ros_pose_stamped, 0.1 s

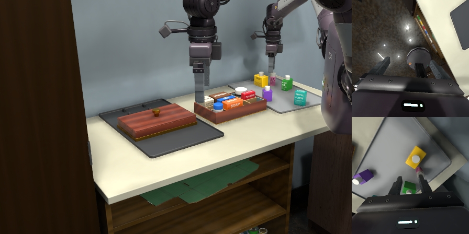R 259 -749 97, 0 1 -100, -15 -99 -1, 45. L 464 227 330, 0 0 -100, 0 -100 0, 110. Base. Camera 345 1234 682, 17 -91 -39, -99 -17 -4
right_pose: {position: {x: 0.2593, y: -0.7486, z: 0.0974}, orientation: {x: -0.997, y: 0.076, z: 0.000, w: 0.003}}
right_gripper: {position: 0.0447}
left_pose: {position: {x: 0.4636, y: 0.2268, z: 0.3304}, orientation: {x: -1.000, y: 0.000, z: 0.001, w: 0.000}}
left_gripper: {position: 0.1100}
base: {forward: 0.0000, left: 0.0000, turn_left: 0.000}

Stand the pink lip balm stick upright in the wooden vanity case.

right_pose: {position: {x: 0.2473, y: -0.7779, z: 0.0959}, orientation: {x: -0.999, y: 0.037, z: 0.001, w: -0.002}}
right_gripper: {position: 0.0417}
left_pose: {position: {x: 0.4635, y: 0.2269, z: 0.3304}, orientation: {x: -1.000, y: 0.000, z: 0.001, w: 0.001}}
base: {forward: 0.0001, left: 0.0000, turn_left: 0.000}
